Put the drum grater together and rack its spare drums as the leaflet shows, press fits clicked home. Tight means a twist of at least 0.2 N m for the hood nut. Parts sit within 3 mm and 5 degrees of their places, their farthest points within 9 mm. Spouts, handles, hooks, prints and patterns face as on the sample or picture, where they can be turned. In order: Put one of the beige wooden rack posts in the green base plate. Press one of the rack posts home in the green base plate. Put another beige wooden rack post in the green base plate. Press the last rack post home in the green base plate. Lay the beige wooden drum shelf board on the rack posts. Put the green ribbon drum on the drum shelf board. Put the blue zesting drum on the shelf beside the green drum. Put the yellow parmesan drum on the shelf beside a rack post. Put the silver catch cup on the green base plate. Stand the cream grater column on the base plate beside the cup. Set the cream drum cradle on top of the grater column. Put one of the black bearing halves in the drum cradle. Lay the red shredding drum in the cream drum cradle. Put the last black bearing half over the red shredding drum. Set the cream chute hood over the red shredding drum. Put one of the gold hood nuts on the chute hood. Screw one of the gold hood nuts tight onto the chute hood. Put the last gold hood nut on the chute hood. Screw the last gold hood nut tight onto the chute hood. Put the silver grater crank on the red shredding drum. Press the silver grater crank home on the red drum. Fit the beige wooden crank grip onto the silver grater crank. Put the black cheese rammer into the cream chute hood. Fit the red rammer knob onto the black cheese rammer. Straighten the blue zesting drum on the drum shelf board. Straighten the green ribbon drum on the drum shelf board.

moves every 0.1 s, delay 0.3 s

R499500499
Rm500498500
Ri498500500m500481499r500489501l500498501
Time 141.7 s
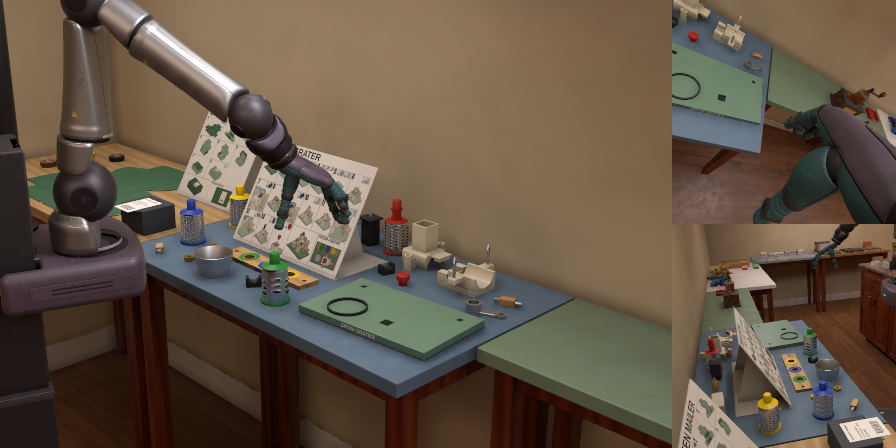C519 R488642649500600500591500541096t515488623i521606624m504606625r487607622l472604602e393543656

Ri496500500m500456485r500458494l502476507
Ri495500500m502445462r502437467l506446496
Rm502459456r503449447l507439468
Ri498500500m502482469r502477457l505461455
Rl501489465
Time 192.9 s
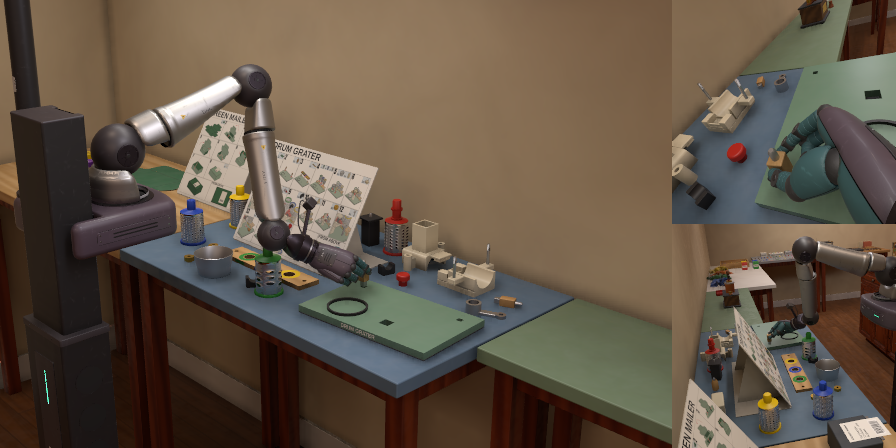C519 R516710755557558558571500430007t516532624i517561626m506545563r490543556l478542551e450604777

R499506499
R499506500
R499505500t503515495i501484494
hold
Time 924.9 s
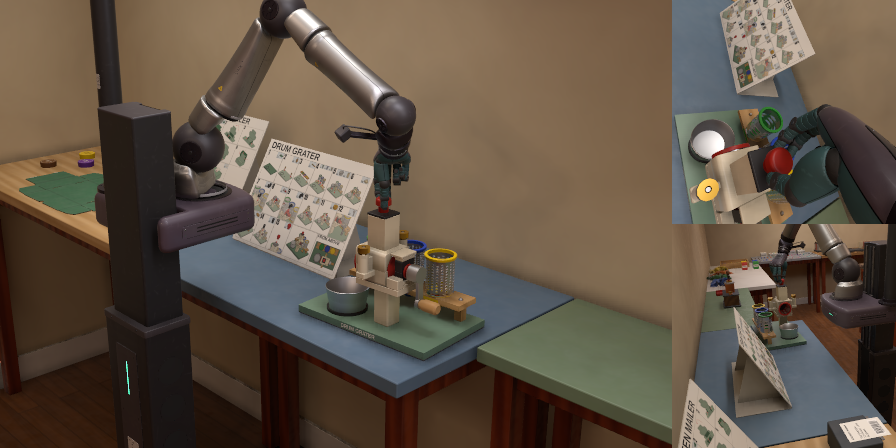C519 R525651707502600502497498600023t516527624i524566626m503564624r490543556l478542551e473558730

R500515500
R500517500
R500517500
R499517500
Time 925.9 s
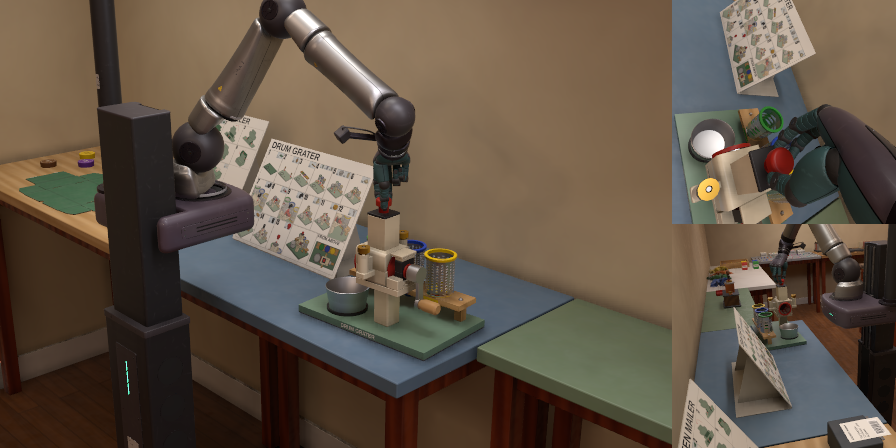C519 R525651707503600502497498600023t516527624i524566626m503564624r490543556l478542551e473558730

hold
hold
R499500500
hold
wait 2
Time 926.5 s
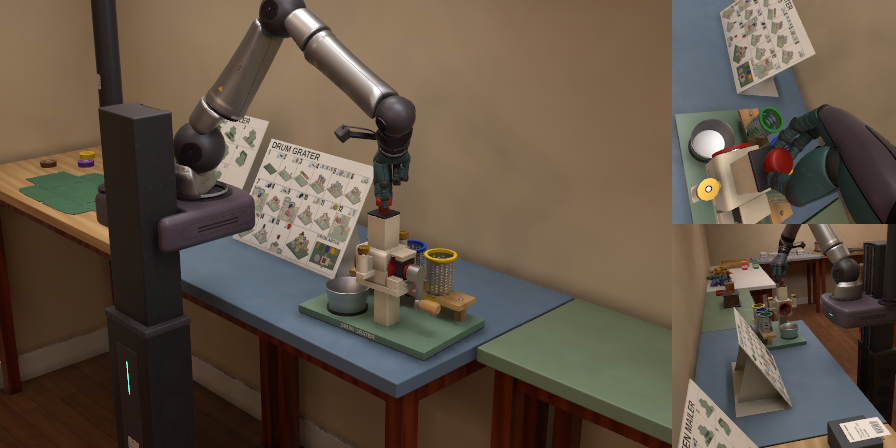C519 R525651707502600502497498600022t516527624i524566626m503564625r490543556l478542551e473558730

Rt503535486i498481494m502484493
R498501500t500506499i500497499m501497499
Rt500498500i500502500m500501500
Rt500497500i499504500m499503500
Rt500492499i499507500m499508500r500499501l500499501
Rt500481499i500520499m500522500r500498504l500500503
Rt500472499i500528499m502533499l500499504
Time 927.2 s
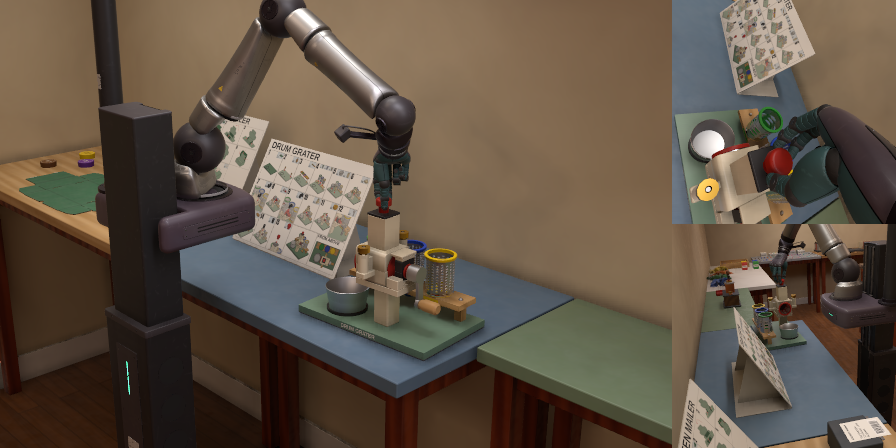C519 R525651707503600502497498600027t516525624i524568626m503565625r490543556l478542551e472558730

Rt499478500i500521499m503523500r500499507l501497504
Rt499489501l501498504
Rt500498500m502501500r500500504l501499504
Rt500501500r500500502
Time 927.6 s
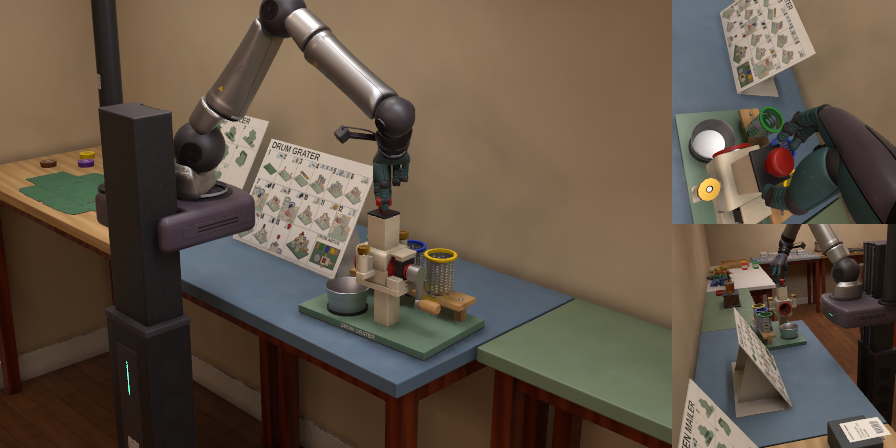C519 R525651707503600502497498600075t516502624i524592626m503592625r490541560l478541554e473558730

Rr500500502
Rl500500501
hold
R499498500
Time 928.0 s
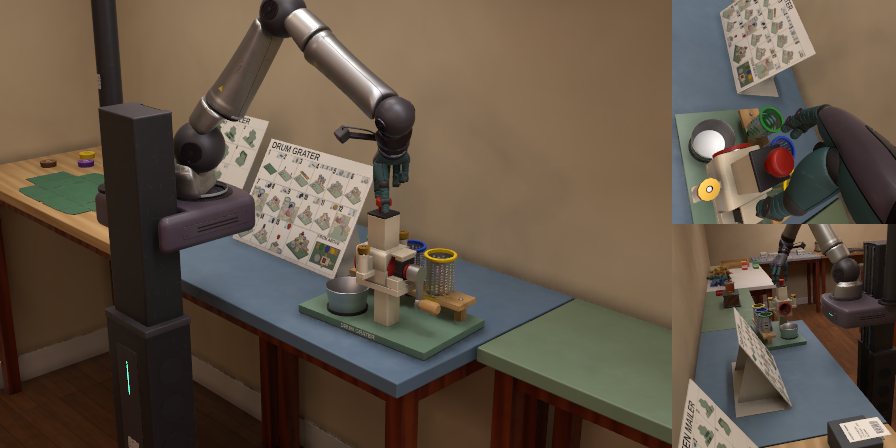C519 R525651707503600502497498600085t515497624i524597625m506597625r490541566l479539559e473558730

R499494500
R499488500
R499480500
R500476501500501500500
R502477504500503500500
R505482509500507500500
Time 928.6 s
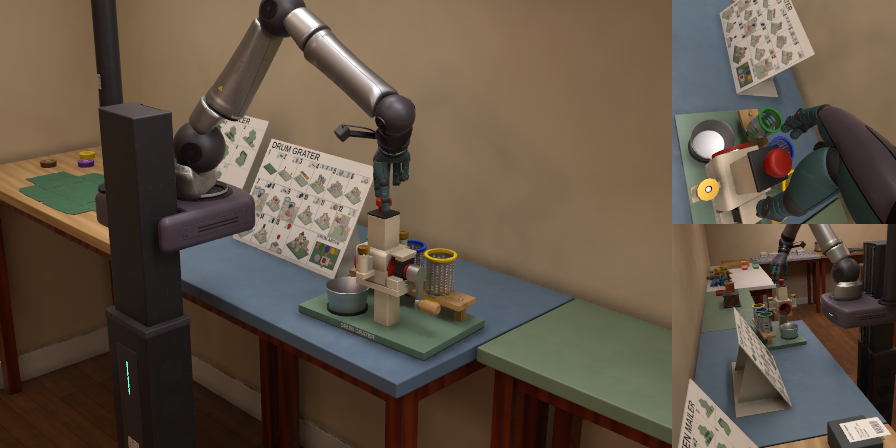C519 R525649707503600502497498600085t515497624i524597625m506597625r490541566l479539560e471557730

R509489516500512500500
R513496523500517500500
R516500528500521500500
R518502531500523501500
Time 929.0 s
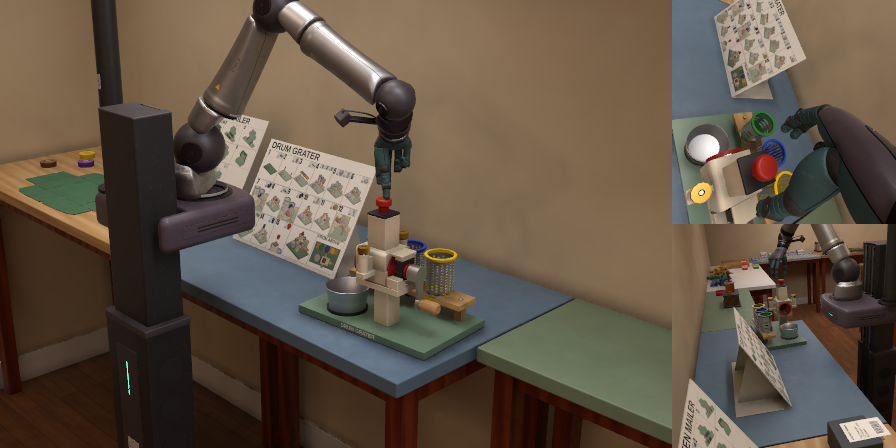C519 R526642708503600502502498600085t515497624i524597625m506597625r490541566l479539560e468555732

R519502531500524501500
R520503532501524500500
R520503531500524500500
R519504530500524500500
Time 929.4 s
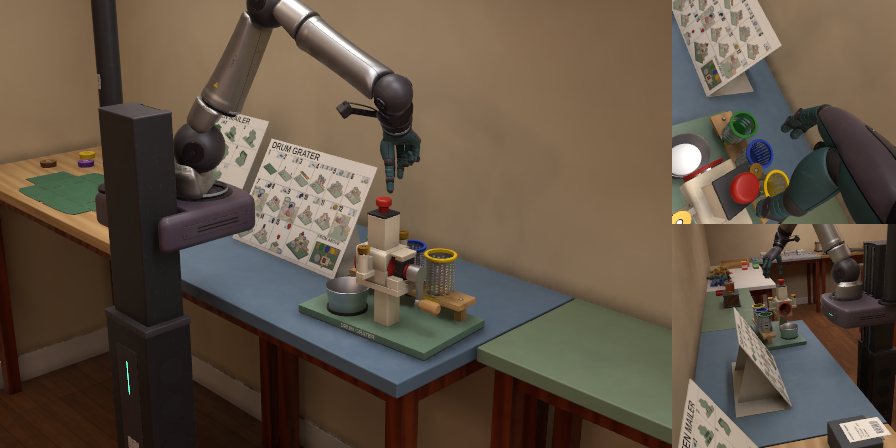C519 R532642717502600501525498597085t515497624i524597625m506597625r490541566l479539560e464552736

R516507527500524500500
R513513522500525500500e492497515
R508521515500524500500e495499513
R505528508500524500500
